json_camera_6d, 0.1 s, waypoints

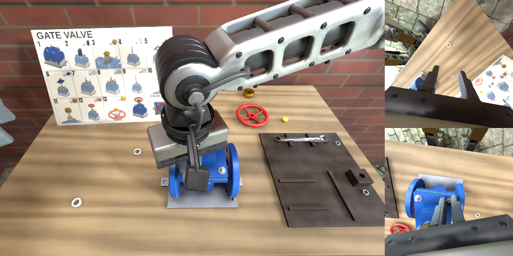R -6 79 353, 0 66 75, -94 26 -23, 12. L -284 -3 273, 0 66 75, -50 -65 57, 43. Base. Head 0 49. Camera 477, 0 -66 -75
{"right": {"position": [-0.006, 0.079, 0.353], "rotation": [0.350, 0.705, -0.617, -0.937, 0.263, -0.231], "gripper": 0.012}, "left": {"position": [-0.284, -0.003, 0.273], "rotation": [-0.868, 0.374, -0.328, -0.497, -0.652, 0.572], "gripper": 0.043}, "base": [0.000, 0.000, 0.000], "head": [0.000, 0.849]}

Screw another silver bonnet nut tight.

{"right": {"position": [-0.010, 0.080, 0.354], "rotation": [-0.295, 0.719, -0.629, -0.955, -0.221, 0.195], "gripper": 0.007}, "left": {"position": [-0.284, -0.003, 0.274], "rotation": [-0.868, 0.374, -0.328, -0.497, -0.652, 0.572], "gripper": 0.043}, "base": [0.000, 0.000, 0.000], "head": [-0.006, 0.848]}
